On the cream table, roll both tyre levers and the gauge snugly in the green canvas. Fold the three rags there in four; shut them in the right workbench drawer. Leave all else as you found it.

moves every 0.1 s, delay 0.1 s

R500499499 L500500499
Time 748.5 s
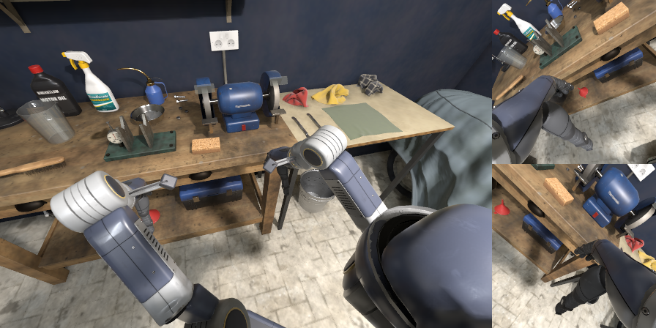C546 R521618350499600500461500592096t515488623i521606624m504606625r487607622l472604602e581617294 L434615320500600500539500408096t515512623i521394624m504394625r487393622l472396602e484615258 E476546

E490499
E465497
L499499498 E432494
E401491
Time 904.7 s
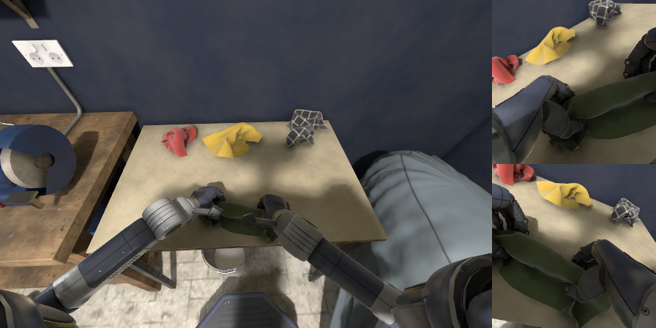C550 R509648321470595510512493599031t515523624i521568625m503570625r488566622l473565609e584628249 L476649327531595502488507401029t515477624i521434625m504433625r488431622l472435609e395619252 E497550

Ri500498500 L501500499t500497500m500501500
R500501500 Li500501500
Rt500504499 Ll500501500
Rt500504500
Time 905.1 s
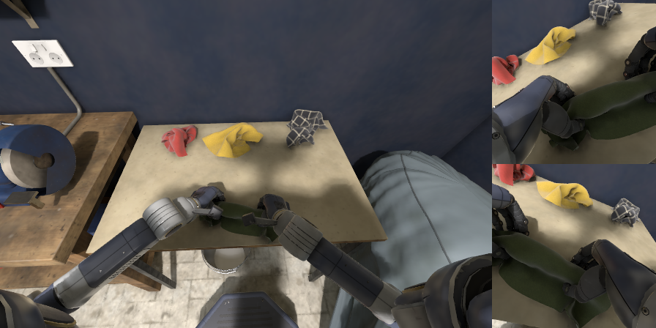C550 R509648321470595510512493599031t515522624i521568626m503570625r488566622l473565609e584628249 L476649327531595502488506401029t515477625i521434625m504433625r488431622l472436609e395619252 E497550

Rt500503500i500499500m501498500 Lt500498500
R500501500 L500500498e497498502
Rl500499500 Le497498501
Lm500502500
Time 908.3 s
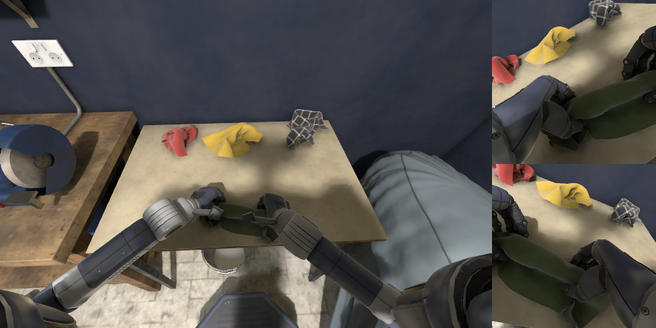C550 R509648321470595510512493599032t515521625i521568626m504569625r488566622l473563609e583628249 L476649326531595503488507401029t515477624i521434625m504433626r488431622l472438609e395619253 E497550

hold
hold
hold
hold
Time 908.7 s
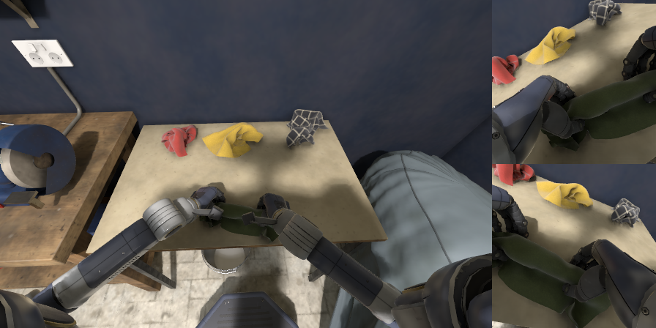C550 R509648321470595510512493599032t515521625i521568626m504569625r488566622l473563609e583628249 L476649326531595503488507401029t515477624i521434625m504433626r488431622l472438609e395619253 E497550

hold
hold
hold
hold
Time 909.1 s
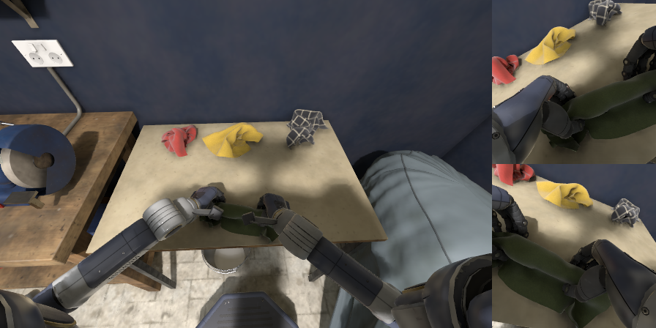C550 R509648321470595510512493599032t515521625i521568626m504569625r488566622l473563609e583628249 L476649326531595503488507401029t515477624i521434625m504433626r488431622l472438609e395619253 E497550

hold
hold
hold
hold
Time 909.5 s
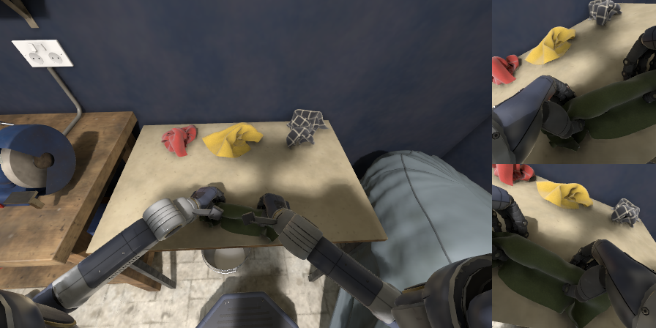C550 R509648321470595510512493599032t515521625i521568626m504569625r488566622l473563609e583628249 L476649326531595503488507401029t515477624i521434625m504433626r488431622l472438609e395619253 E497550

hold
hold
hold
hold
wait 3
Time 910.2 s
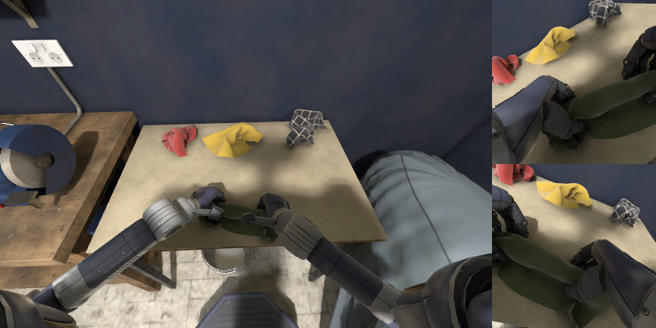C550 R509648321470595510512493599032t515521625i521568626m504569625r488566622l473563609e583628249 L476649326531595502488507401029t515477624i521434625m504433626r488431622l472438609e395619253 E497550

hold
Rt500507499i500497500m500497500 Lt501494499i500503499m500503499
Rt500511498i499495499r500499500 Lt501487498i500506499m500504499r500502499
Rm500496499 Lt502480495i500509498m501506498r500503499
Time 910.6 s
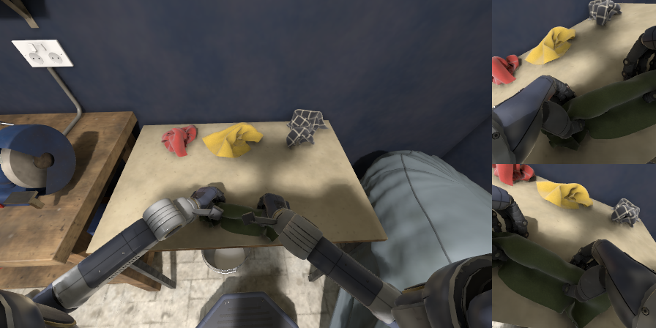C550 R509648321470595510512493599031t515522625i521567626m504569626r488566622l473563609e583629249 L476649326531595502488507401028t515476624i521434625m504433626r488432622l472438609e395619253 E497550

Ri500494499 L500500499t502478494i499511497m501507498
Lt502478494
hold
Rl500499500
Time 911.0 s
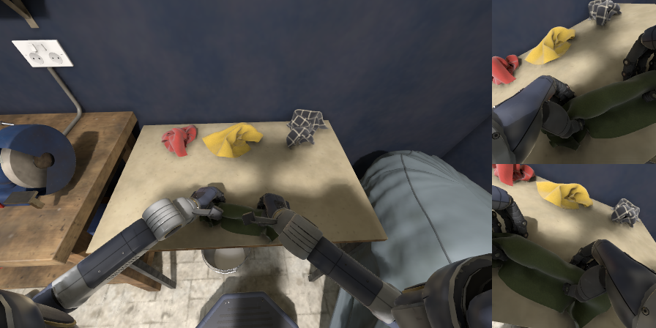C550 R509648321470595510512493599030t515522625i522567626m504569625r488566622l473563609e583628249 L476649326531595502488506401027t515476624i521434625m504433626r488432622l472438609e394618253 E497550

Rt501511498
hold
Ri499494498m500496499
Rt501512498
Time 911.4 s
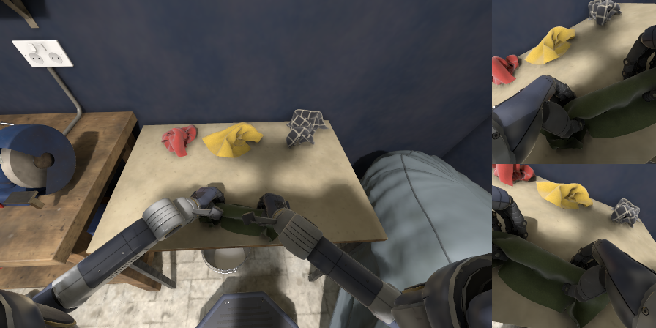C550 R509648321470595510512493599028t515523625i521566626m504567625r488566622l472562609e583628249 L476649326531595502488507401025t515474624i520435625m504434626r488432621l472438609e394618253 E497550

Rt501512497i499494498 Lt502479494l500501500
Rt501513497m500497499
Rt501514497i500493498m500496499 Li500511497
Rt501515497
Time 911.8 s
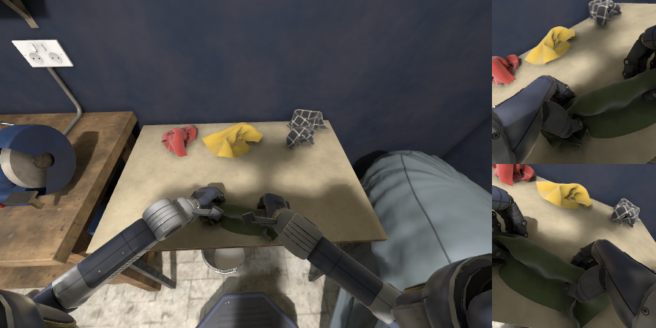C550 R509648321470595510512493599027t515524624i521566625m504567625r488566622l472562609e583628249 L476649326531595502488506401025t515474624i521435625m504434626r488432621l472439609e394618253 E497550

Rt501516496i500492498 Lm500507497
Rt501513497i500494498 Lt501484496i500508498m500506498r500502500
Rt500509498i500496499m500497499 Lt501485496
hold
hold
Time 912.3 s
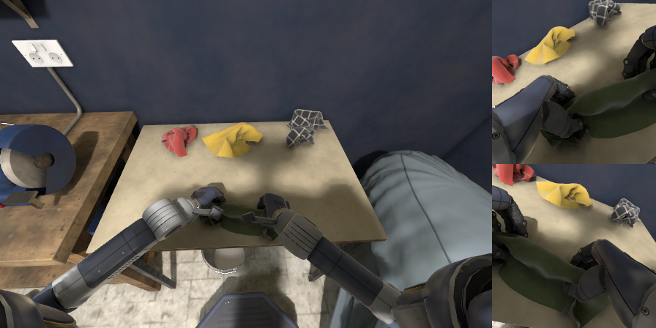C550 R509648321470595510512493599028t515524624i522566625m504567625r488566622l472562609e583628249 L476649326531595502488506401025t515474624i521435625m504434626r488432622l472439609e394618253 E497550

hold
R500500500 L500499499
R500498499 L500497499
R500496499 L501495499
R500495499 L501493499
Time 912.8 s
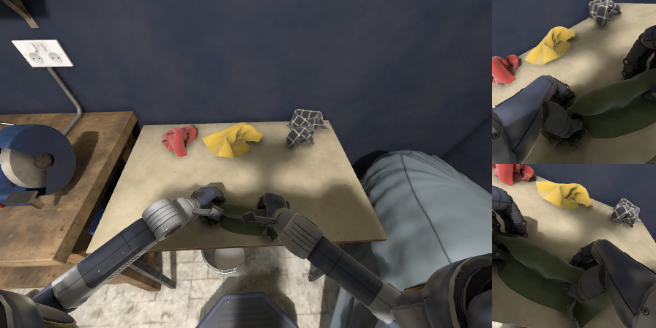C550 R509647321470595510512493599025t515526624i521565625m504566625r488566622l472562609e583629249 L476648326531595502488506401024t515474624i521436625m504434626r488432622l472439609e395618253 E497550

R500494500 L500493499
R500494500t500507499i499498500 L500494499t501489498i500505499
R500494500499500500500t500506499i499497500r500499500 L500494500t500496500i500502500m500503500
R500492502499499500500t500505499m500498500l500499500 L501492501499499500500t500496500i500502500r500501500l500501500
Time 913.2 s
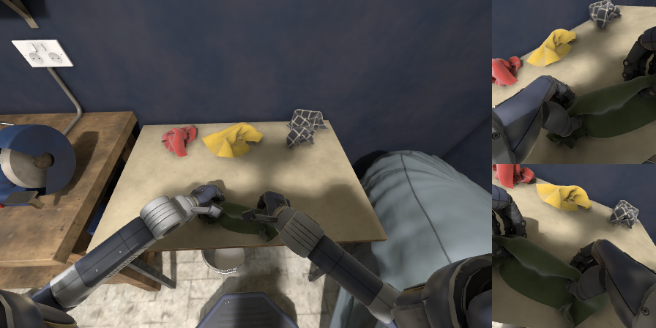C550 R509645321470595509512494599017t515531623i521563625m504564624r488565622l472562609e581630249 L476645326531595502488506401016t516468623i521438625m504437625r488434621l472439609e395618254 E497550

R501490504499498500500i500496499r500499500 L501490501499498500500t500495499i500504499m500503499l500502500
R502489504499497500500t501505499i500495499m500498500l500498500 L502489501499497500500t500494499i500504499m500504499l500503500
R502489504499497500500t501505499r500499500e482507498 L502488501499497500500i500504499r500501500
R502489504499497500500e478508497 L502489501499497500500
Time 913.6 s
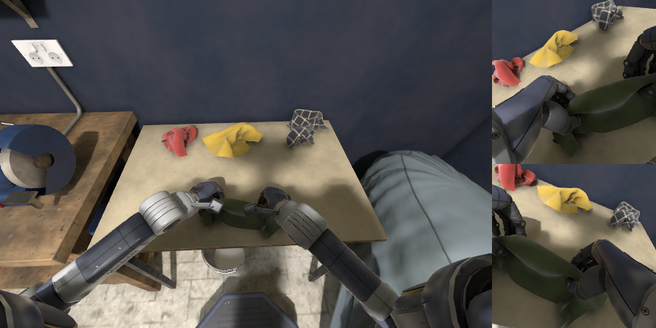C550 R509641323470595507508496600010t516535622i521559625m504562624r488564622l472561609e575632249 L477641327531595502492504400008t515464623i521441624m504440625r488435621l472441609e396619257 E497550

R501489504499497500500t500503500i500498500m500498500r500499500l500499500e477507499 L502489501499497500500t500497499i500503500m500502500l500502500
R501489504498498500500l500499500e475507501 L502489501498497500500t500495498i500504499m500503499r500501500
R502490504498498500500r500499500l500498500e476506502 L502489501498498500500t501493498i500505499m500503499
R502490504499497500500t500503499i500498499m500498500l500498500e484503507 L501489501499498500500t501492497i499506498m500503499r500502500l500501500
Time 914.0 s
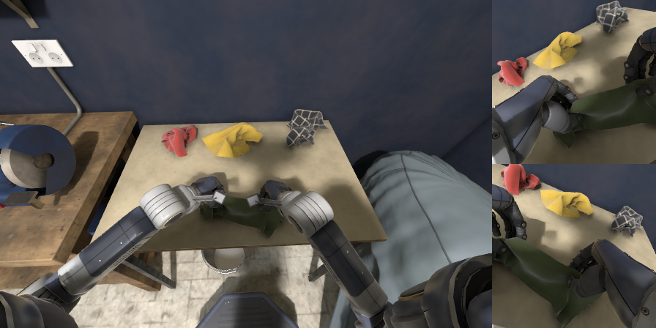C550 R510636325470595503504499600006t516538622i521557625m504560624r488563622l472559609e565635249 L477636328531595500496502400002t515460622i521443624m504443624r488436621l472443609e398619262 E497550

R502490504499497501500i500498499r500499500l500498500e496500514 L501489501499497500500t501491497i499506498m500503499
R502490504498498501500t500504499i500497499m500498500r500499500e509496521 L502489502499497500500t501490496i499507498m500504499r500502499l500501500
R502491504499498500500t499494503i500503502m500500501r500498500l500498500e514494522 L502490502499498500500t502489496r500502499
R501494502500499500500t499497503i500500502m500497501r500495500l500495500 Li500508497m500504499l500501500
